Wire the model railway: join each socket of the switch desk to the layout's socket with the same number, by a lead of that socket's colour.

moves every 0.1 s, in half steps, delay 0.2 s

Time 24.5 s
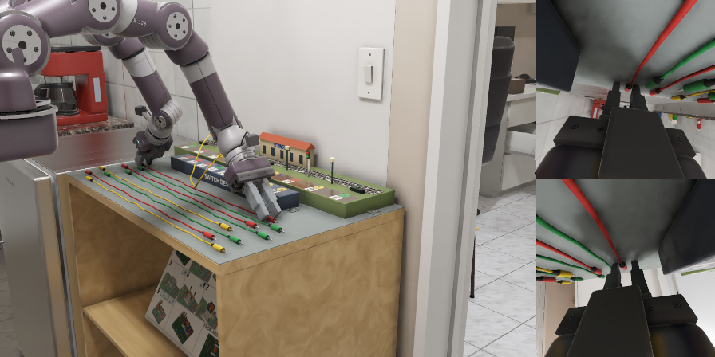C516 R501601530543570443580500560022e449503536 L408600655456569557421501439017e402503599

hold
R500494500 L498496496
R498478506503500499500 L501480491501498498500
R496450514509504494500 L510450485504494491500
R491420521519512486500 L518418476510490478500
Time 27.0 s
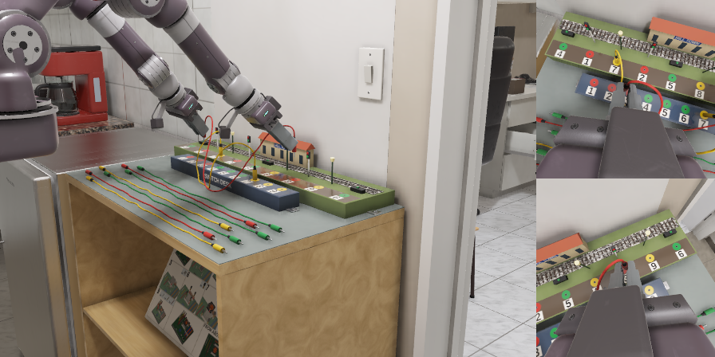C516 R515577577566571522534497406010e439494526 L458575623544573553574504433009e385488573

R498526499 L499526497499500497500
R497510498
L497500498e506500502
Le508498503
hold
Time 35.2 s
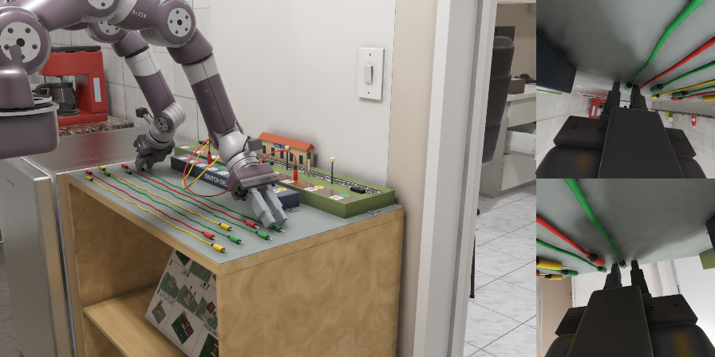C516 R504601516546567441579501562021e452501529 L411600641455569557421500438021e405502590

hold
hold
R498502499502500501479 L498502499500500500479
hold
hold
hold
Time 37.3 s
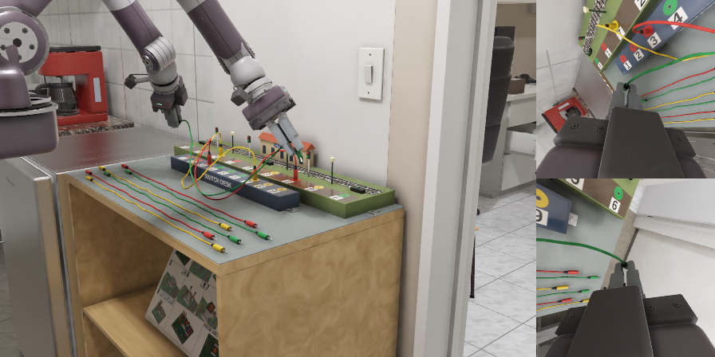C516 R517565530553580471575440473009e445471518 L444563615511580560481561423010e394466569

R543492529552542479500 L587494445477478441500
R543498529551540481500 L583502447473476443500
R541506529553540482500 L580512448469474446500
R539518528556540484500 L574522453467472449500e521534494
R540526527558540486500e509522494 L568532456466472451500e522542496
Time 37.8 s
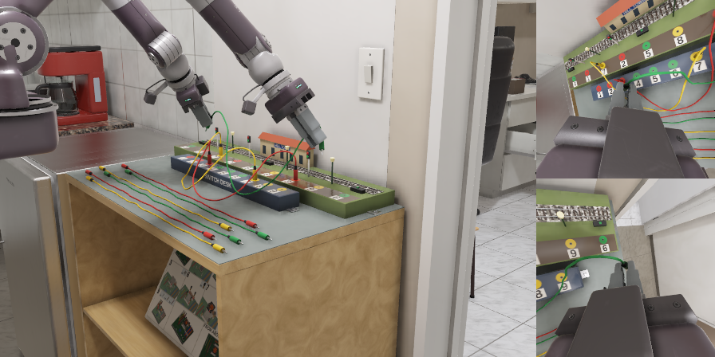C516 R529564538559580487544454423010e448475516 L467563601539579548526541413010e394470565

R538538525557538487500 L558542459467474456500
R532548524551536488500 L548550467471478464500
R526558519542528492500 L535554476477484473500
R517566514528516494500 L523556484487490484500
R511560509515508496500 L514550490
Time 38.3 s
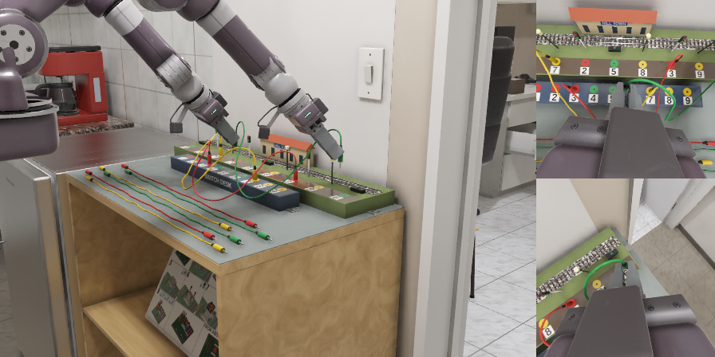C516 R538575544565576502511494401010e453489515 L481574592555574538553504415010e397485563

R503546502 L506538494
R497526501 L499522497
R496508499 L496508499
hold
hold
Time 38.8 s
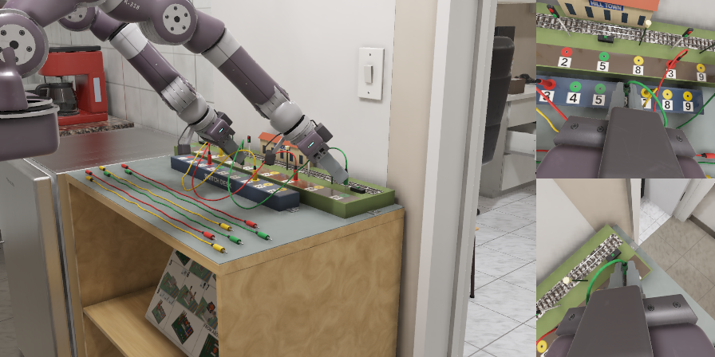C516 R540585546567574505507500400010e454500515 L484583591557573538555500416010e399494563

hold
hold
R497498501
R496498502 L496498502
hold
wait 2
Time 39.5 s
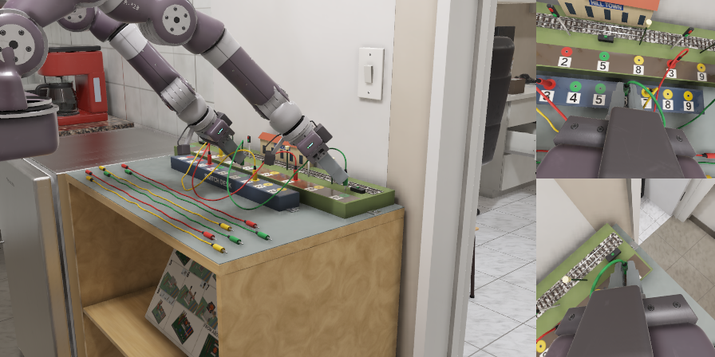C516 R540586546567574505507500400009e454500516 L483583591557573538555500416010e399494563

R496500502 L498504499
R495504504 L499508497
R495508504 L501510498
R496508502 L499510497
R497508501 L498510499
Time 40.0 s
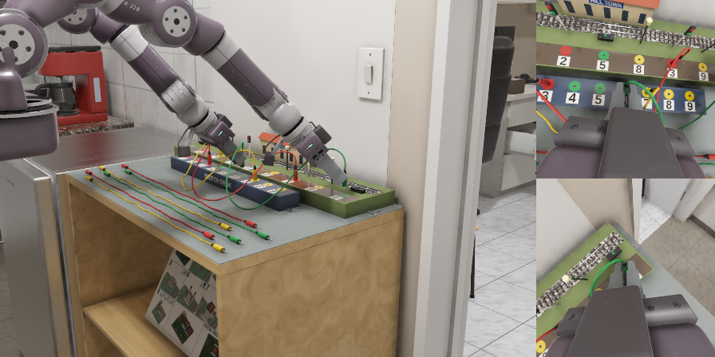C516 R540587546567574505507500400009e454501516 L484585591557573538555500416010e399496563

R496508499 L497508501
R497506501 L497508501
R497504501 L496506499
L496506499498500499500
hold
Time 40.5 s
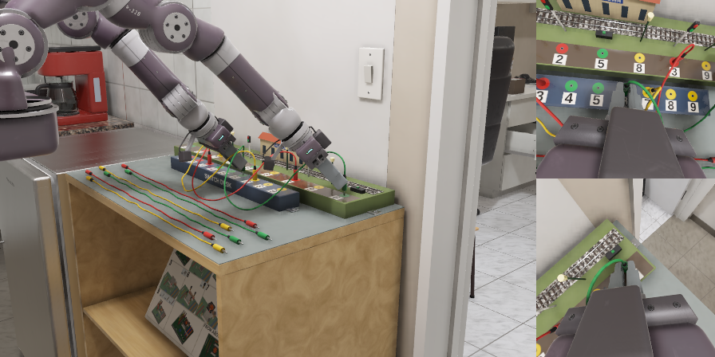C516 R540589547567574505507500400009e454503516 L484587590557573538555501416010e400498563

hold
R497508498 L497508501
R497516498499500502500 L497516501499500502500
R497522498 L496522499
R496522499499500504500 L496522499498500503500
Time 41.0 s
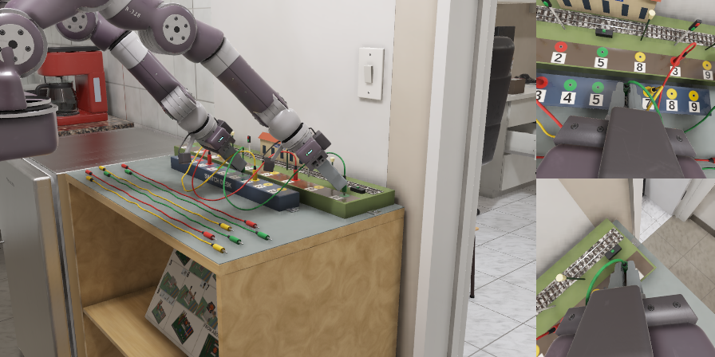C516 R540590546567574505507500400009e454505516 L484588591557573537555500416010e400500563

R496526499 L496526499
R494528498e499522497 L496528499e508508503
Re499516497 L496524499497500505500
hold
hold
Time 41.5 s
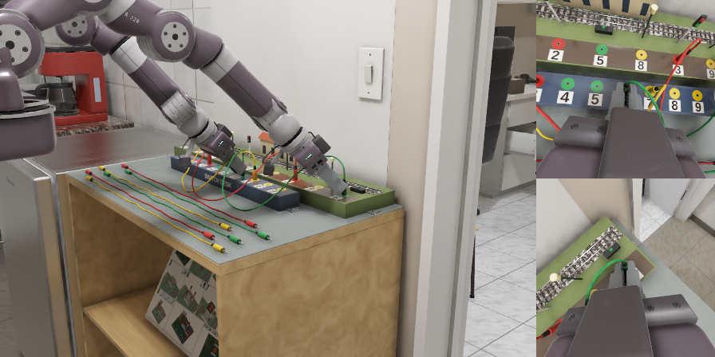C516 R540592546568574505507500400009e454508516 L484590591558572538555500417010e400502563

hold
R496522499
R497524501
R497524501
R496526499
R496526499500498507500
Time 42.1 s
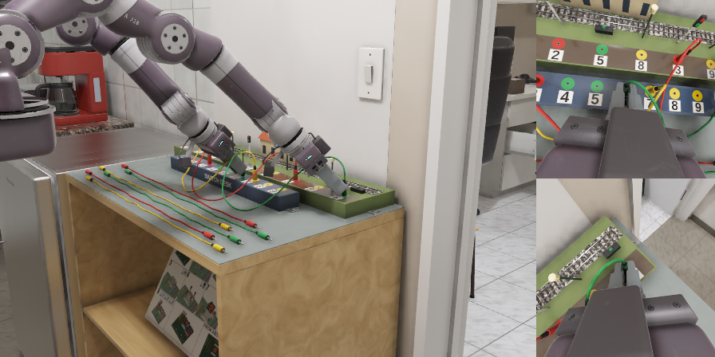C516 R540592546567574504507500400009e454508516 L484590591558572538555500417010e400502563

hold
L496520499
hold
R496524499
R496516499499500504500 L496514499498502503500
R496510499501500503500 L497508501
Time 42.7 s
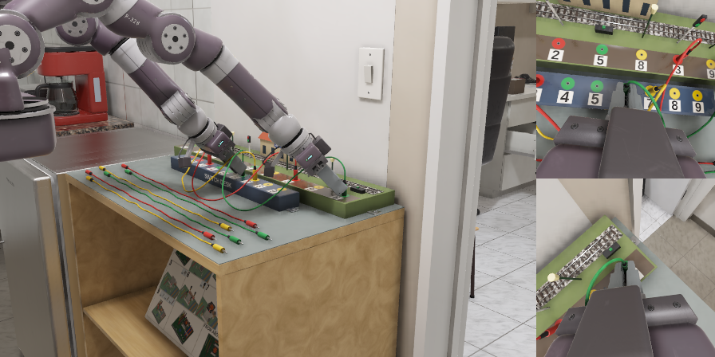C516 R540592546567574505507500400009e454508516 L484590591558572538555500417010e400502563

R496502499 L497504501499500502500
R496496499501500503512 L498498499499500502511
R496494499
hold
hold
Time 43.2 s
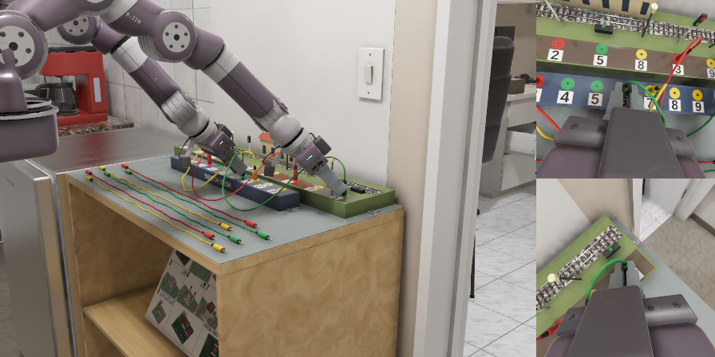C516 R540592547567574505507500400021e454507516 L484590591557573537555500416021e400501563

R496494499 L496494499
R488484499 L489486498
R477468499498498499500 L478472497502500501500
R457446496493494500500 L461452498505502503500
R442430490483490503500 L444438501509508508500
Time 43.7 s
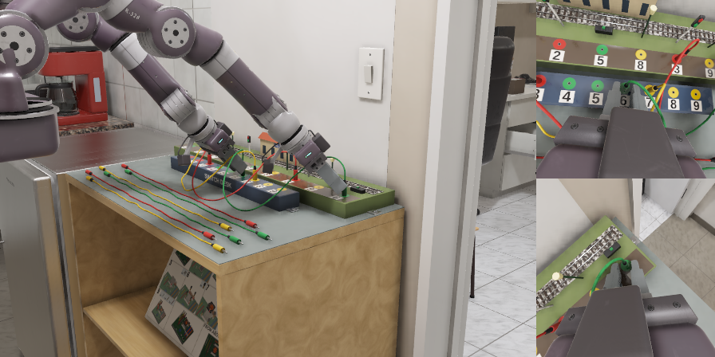C516 R538589546567575505507500400021e452503515 L482587590557573537555500416021e398497563

R433432485469480506500 L433438511518516517500
R433444485456470509500 L428448522528522526500
R439458483446464512500 L426460532536526536500
R442468483445460514500 L420466541541530544500
R441476480444458516500 L413472548541530551500
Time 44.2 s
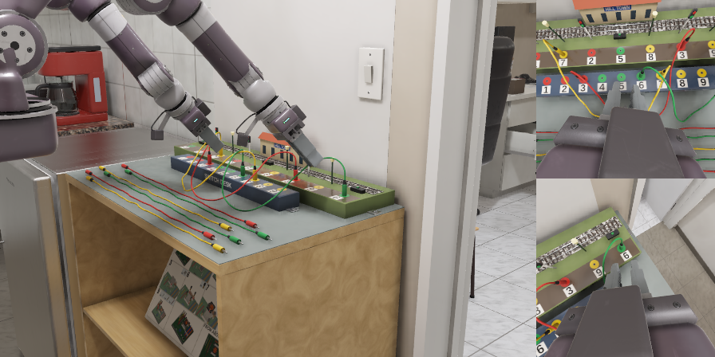C516 R522574543562578496529472408021e444483516 L466573594550575543539525411021e389480562

R440478479443456517500 L407476553540528555500
R441484480445456518500 L405484557536524558500
R441490480445454521500 L401490562533522563500
R445496482445454521500 L402498564526520565500
R447502482445454521500 L406504565521516569500
